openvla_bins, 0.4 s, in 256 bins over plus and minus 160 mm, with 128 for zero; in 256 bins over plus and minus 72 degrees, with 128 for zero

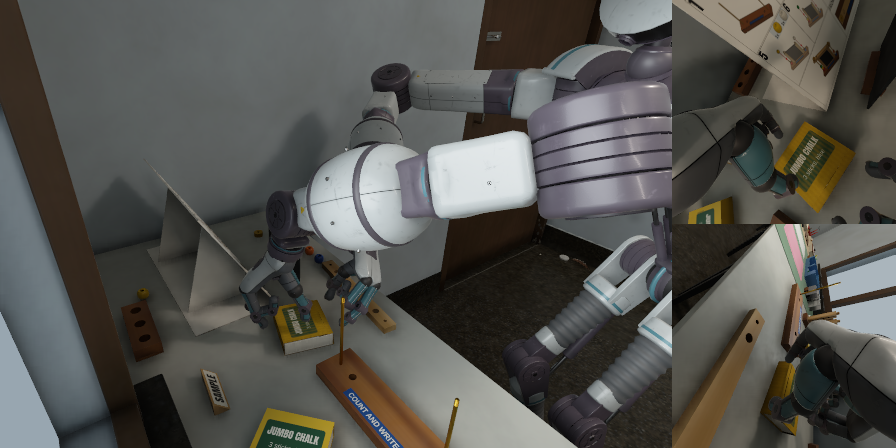R 4 179 896, -59 79 17, 33 43 -84, 46, tips 21 13 151, 21 103 152, 8 54 93. L -108 189 835, 30 86 41, 95 -21 -23, 47, tips 20 -12 152, 22 -104 153, 9 -55 93. Base. Camera 1400, 2 -89 -46

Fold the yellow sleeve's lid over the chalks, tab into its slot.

145 94 116 128 128 128 114 129 126 129 128 132 128 128 128 128 125 100 80 128 128 129 121 130 131 128 128 125 128 128 128 128 128 128 128
